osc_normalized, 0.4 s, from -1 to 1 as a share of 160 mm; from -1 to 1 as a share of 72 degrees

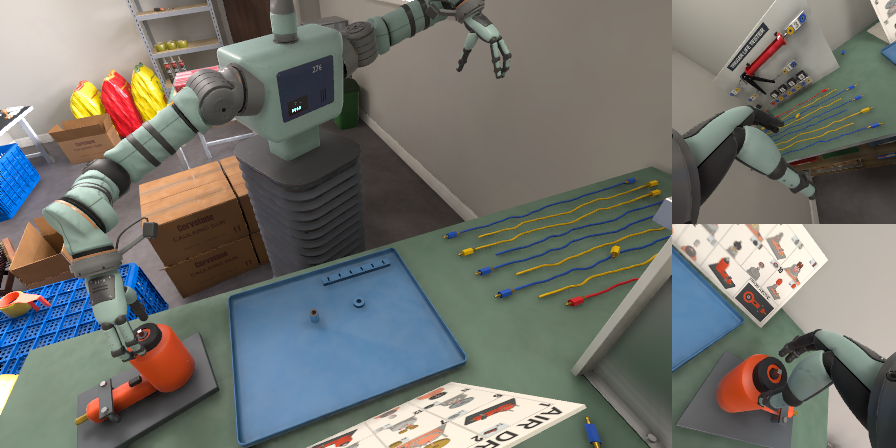R 379 -614 164, 1 1 -100, 91 -42 1, 57, tips 13 5 105, 20 74 106, 5 74 106. L 455 233 362, 0 0 -100, -100 0 0, 81, tips 13 10 103, 18 -89 104, 3 -90 105. Base. Camera 846 -544 609, -61 47 -64, 67 73 -10

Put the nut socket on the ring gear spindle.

[-0.001, 0.001, 0.151, 0.000, 0.000, 0.000, -0.40, 0.000, 0.000, 0.000, 0.000, 0.000, 0.000, 0.000, -0.008, 0.000, 0.000, 0.000, 0.000, 0.000, 0.000, 0.000, -1.00, 0.000, 0.000, 0.000, 0.000, 0.000, 0.000, 0.000, 0.000, 0.000, 0.000, 0.000, 0.000]
